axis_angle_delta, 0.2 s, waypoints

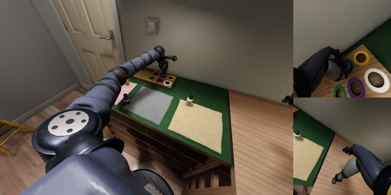R 520 -149 257, 0 0 -100, 100 10 0, 96, tips 15 -12 123, 21 106 124, 4 106 125, -13 107 122, -28 104 102. L 730 428 57, 0 0 -100, -97 -24 0, 48, tips 15 -15 124, 24 -78 125, 7 -78 125, -10 -40 66, -22 -40 59. Base. Camera 110 55 489, 52 47 -72, 67 -74 0

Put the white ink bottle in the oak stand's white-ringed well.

right position: 0.0 0.0 0.0
left position: -0.1 -0.3 3.4; gripper: 4.9; thumb: 0.0 0.0 0.0; index: 0.0 -0.1 0.0; middle: 0.0 0.0 0.0; ring: 0.0 0.0 0.0; little: 0.1 0.1 0.1
